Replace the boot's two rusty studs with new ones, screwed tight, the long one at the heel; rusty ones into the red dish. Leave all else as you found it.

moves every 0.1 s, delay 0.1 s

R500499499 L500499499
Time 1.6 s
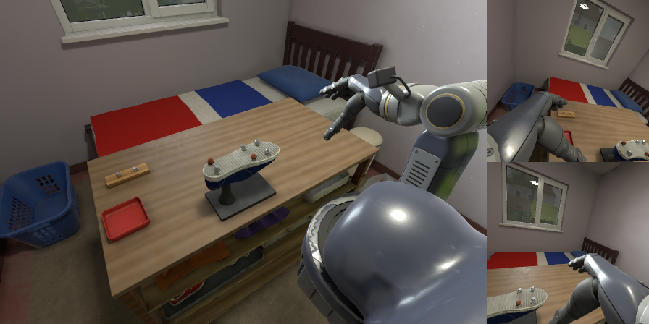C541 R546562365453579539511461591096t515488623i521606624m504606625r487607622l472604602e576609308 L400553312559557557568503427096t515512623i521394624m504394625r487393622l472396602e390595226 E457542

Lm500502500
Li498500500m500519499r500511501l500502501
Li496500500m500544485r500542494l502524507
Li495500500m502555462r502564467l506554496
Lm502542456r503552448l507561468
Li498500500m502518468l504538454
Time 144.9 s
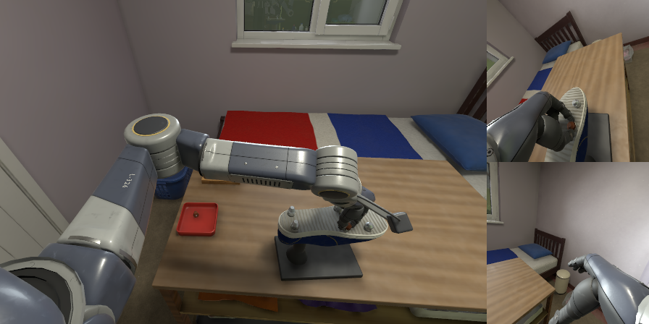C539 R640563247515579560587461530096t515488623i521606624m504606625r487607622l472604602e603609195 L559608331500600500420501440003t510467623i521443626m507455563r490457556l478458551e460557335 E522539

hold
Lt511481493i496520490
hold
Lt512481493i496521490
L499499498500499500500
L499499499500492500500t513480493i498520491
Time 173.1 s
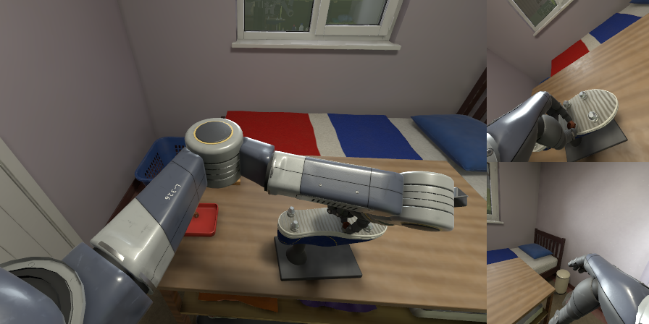C539 R640563247515579560587461530096t515488623i521606624m504606625r487607622l472604602e603610195 L558608331500600500534500406004t515467625i516441625m506455562r490458556l478458551e494551324 E522539

L498499499500464500500t501495499i501505499e528482477
L498499499500485500500t500501500i499500500r500501501
L498499500t500502500i500499500e503495496
L498499500500502499500t500503500i499498500e502493498
L499499499500517499500t500503500i500496500e492489504
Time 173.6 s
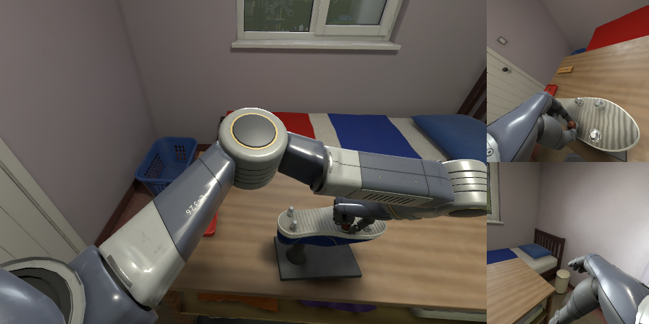C539 R640563247515579560587461530096t515488623i521606624m504606625r487607622l472604602e602610195 L558608331499600500570500429007t515469625i515440626m506455562r490458557l478458551e501546318 E522539

L499500500500538500500t500505500i499494500m500500502r500501502l500500502
L498500501500550500500t501503500i500496500m500503505r500501504l500501503
L498499500500553500500m500501505l501502506
L499499499500553499500i500499500m500501507r500501506l500501503e456492519
L499499499500552499500m500500506l501502504
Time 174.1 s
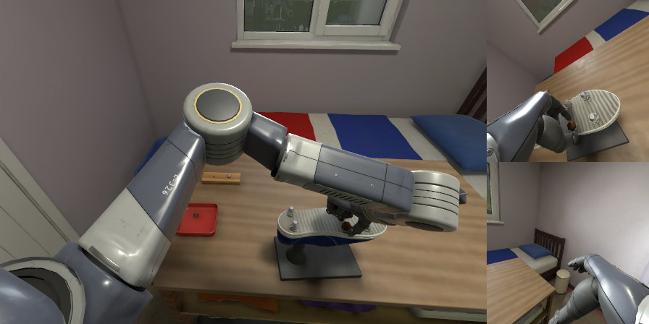C539 R640563247515579560587461530096t515488623i521606624m504606625r487607622l472604602e602610195 L558608331499600500509500400013t515474625i515434626m506457566r490459560l478459554e487540325 E522539

L500499499500552500500m500500505r500500504l501501503e453500515
L499500499499552500500r500500502l501501503
L499499500499549499500m500500502e457512511
L499499500500543499500m500500502r500500501l500500501
L500499500500539499500l500500501
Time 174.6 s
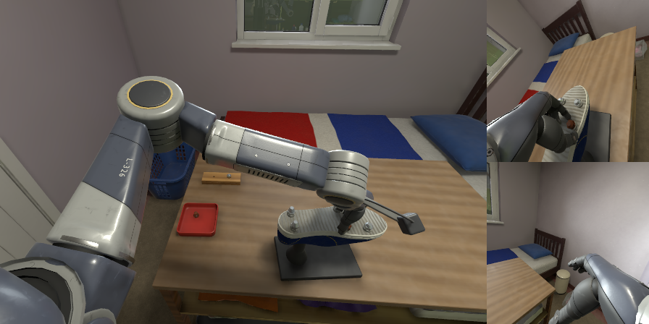C539 R640563247515579560587461530096t515488623i521606624m504606625r487607622l472604602e603610195 L558608331499600500422499437014t515474625i515433626m506457573r490460565l479461559e462541333 E522539

L500499500499538499500e483526506
L499499500500537499500
L499499500500537500500e500540504
L499500500500540500500e511554502
Re500500500 L499500500500544500500e523549498
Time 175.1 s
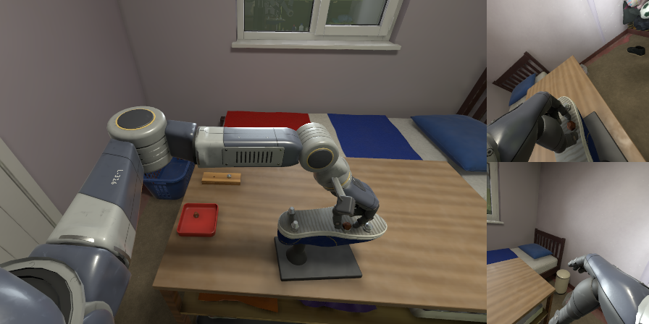C539 R641564247515579560587461530096t515488623i521606624m504606625r487607622l472604602e603610195 L559608331500600500400500504014t515474625i515433626m506457574r490460566l479461560e455556336 E522539

L498501499501547500500
L499500499501550500500
L499500498500537500500
L499499498500516499500
L498499500
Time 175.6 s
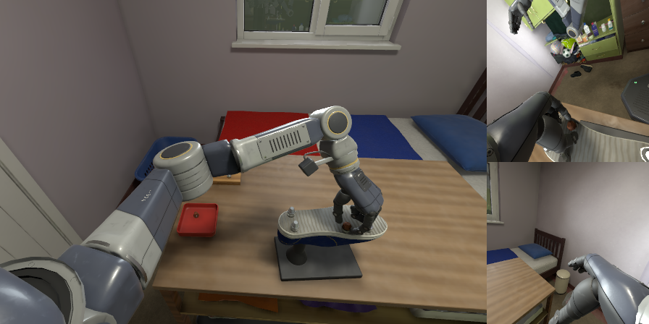C539 R640564247515579560587461530096t515488623i521606624m504606625r487607622l472604602e602610195 L559608331500600499434501575014t515474625i515433626m506457574r490460566l479461560e472570333 E522539

Lt500497500i500503500
Lt499494500i500506500
Li500506500
Lt500494500i501507500
Lt500494500i501506500
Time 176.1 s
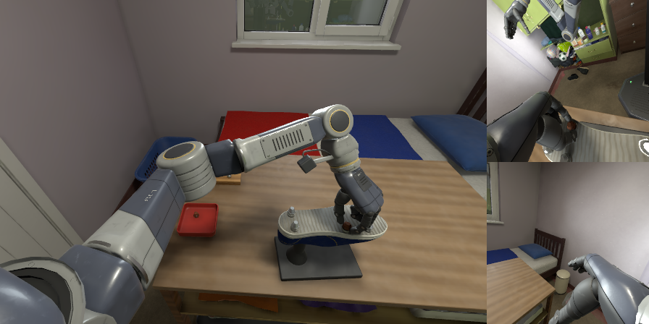C539 R640563247515579560587461530096t515488623i521606624m504606625r487607622l472604602e603610195 L559608331501600500436501577007t515469625i515438626m506457574r490460566l479461560e472570333 E522539

Lt500498499i500503499
Lt501493498i501506498m500500499r500500499l500500499
Lt501489496i501511496m500500497r500500497l500500498
Lt501486495i502514495l501500497
Lm500500497r500500497
Lt501486496i502514495m500500497r500500497l501499497
Lm500500497r500500497
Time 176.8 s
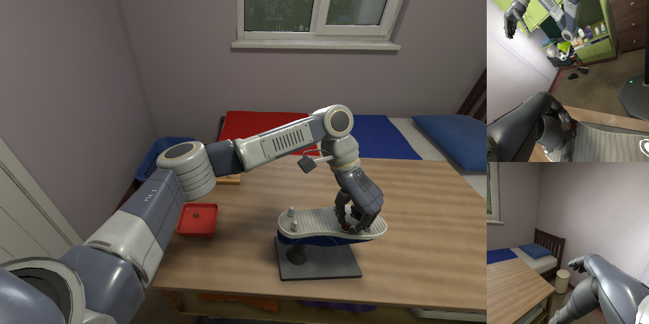C539 R640564247515579560587461530096t515488623i521606624m504606625r487607622l472604602e602610195 L559608331500600500436500577003t515467624i516441626m506457571r490460563l479461557e472570333 E522539

Lm500500497r500500497l500500498
Lm500500497r500500497l500500498
L498499500500484500500e486498504
L498499500501462501500m500500497r500499497l500499498
L498499500500453500500
